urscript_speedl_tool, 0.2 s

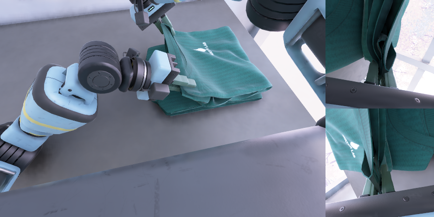R 21 299 423, 52 85 11, -83 53 -17, 8. L 65 300 219, 85 49 17, 48 -87 8, 7. Base. Head -12 63. Camera 1157, 0 89 46, 100 0 0

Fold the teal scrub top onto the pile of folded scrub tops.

speedl(in_tool([0.000, 0.000, 0.000, 0.00, 0.00, 0.00]), a=5) # right
rq_move(241) # right
speedl(in_tool([0.001, 0.001, -0.001, 0.00, 0.00, 0.00]), a=5) # left
rq_move(242) # left
set_base([0.003, 0.001, 0.00])
set_head([0.00, 0.00])
